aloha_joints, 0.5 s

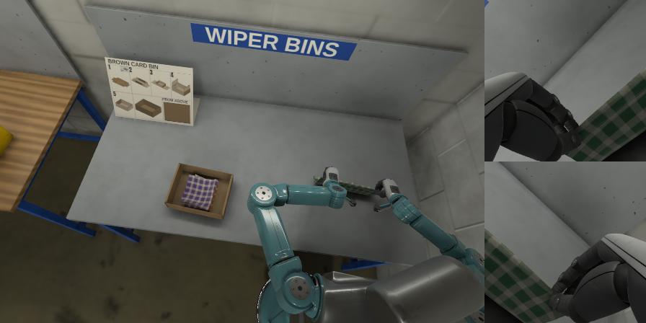R joints 61 35 -61 115 18 -85 64, 557 -141 926, 22 -1 -98, 98 -2 22, 0, tips 16 41 123, 20 55 125, 4 55 124. L joints 87 32 -93 110 28 -79 86, 560 90 926, 22 0 -98, -98 1 -22, 0, tips 16 -42 123, 21 -56 125, 5 -57 124. Torso joints 281. Base. Camera 46 424 1978, 44 5 -90, 19 -98 5
[1.514, 0.552, -1.615, 1.928, 0.490, -1.371, 1.503, 0.00, 0.016, -0.042, 0.123, 0.021, -0.056, 0.125, 0.005, -0.057, 0.124, 1.059, 0.617, -1.071, 2.003, 0.318, -1.487, 1.119, 0.00, 0.016, 0.041, 0.123, 0.020, 0.055, 0.125, 0.004, 0.055, 0.124, 0.281, 0.000, 0.000, 0.000]

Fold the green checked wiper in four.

[1.456, 0.572, -1.670, 2.025, 0.362, -1.420, 1.595, 0.00, 0.017, -0.058, 0.116, 0.020, -0.045, 0.120, 0.005, -0.052, 0.122, 0.968, 0.655, -1.108, 2.102, 0.200, -1.490, 1.188, 0.00, 0.017, 0.059, 0.116, 0.020, 0.043, 0.120, 0.004, 0.050, 0.122, 0.281, 0.000, 0.000, 0.000]
